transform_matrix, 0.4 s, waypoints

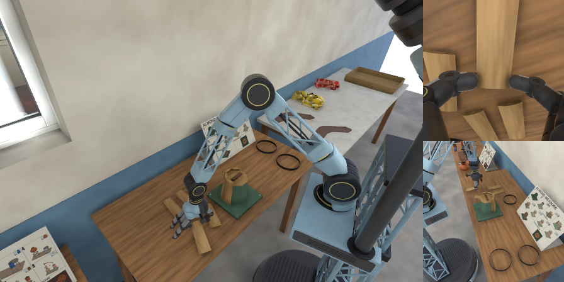R 592 259 58, 1 -1 -100, 62 78 0, 42, tips 0 -33 158, 30 115 165, 0 32 161, -30 111 167. Base. Camera 166 912 1130, 38 -71 -59, -88 -48 2
matrix: -0.782 0.623 0.005 0.592 0.623 0.782 -0.005 0.259 -0.007 -0.001 -1.000 0.058; gripper: 0.042; thumb: 0.000 -0.033 0.158; index: 0.030 0.115 0.165; middle: 0.000 0.032 0.161; ring: -0.030 0.111 0.167
base: 0.000 0.000 0.000

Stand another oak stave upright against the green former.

matrix: -0.782 0.623 0.001 0.569 0.623 0.782 -0.006 0.278 -0.005 -0.004 -1.000 0.099; gripper: 0.026; thumb: 0.000 -0.031 0.157; index: 0.030 0.117 0.163; middle: 0.000 0.028 0.159; ring: -0.030 0.117 0.163
